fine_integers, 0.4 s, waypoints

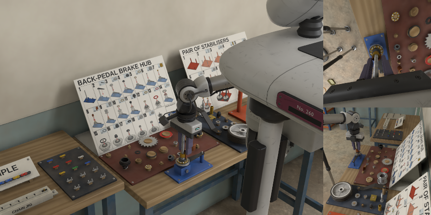R 606 -1 93, 0 0 -100, 100 9 0, 25. Camera -443 791 948, 74 -49 -47, -55 -84 1
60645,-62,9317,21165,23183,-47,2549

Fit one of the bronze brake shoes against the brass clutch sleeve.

60608,45,8735,21221,23221,-9,3549
